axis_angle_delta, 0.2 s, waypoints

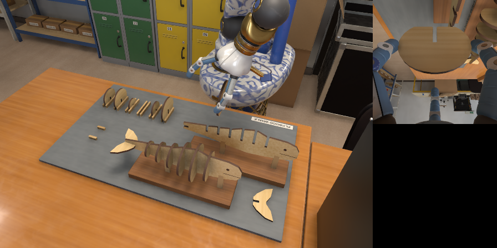R 469 135 235, 9 -43 -90, 94 -26 22, 126, tips 0 -69 146, 59 35 147, -65 38 146. Base. Camera 1045 424 686, -62 -41 -67, -55 84 -1

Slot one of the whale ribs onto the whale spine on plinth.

position: 1.6 8.5 1.5; rotation: 0.98 -0.20 0.08 1.1; gripper: 12.3; thumb: 0.0 0.3 0.0; index: 0.0 -0.1 0.1; middle: 0.0 0.1 0.1
base: 0.0 0.0 0.0
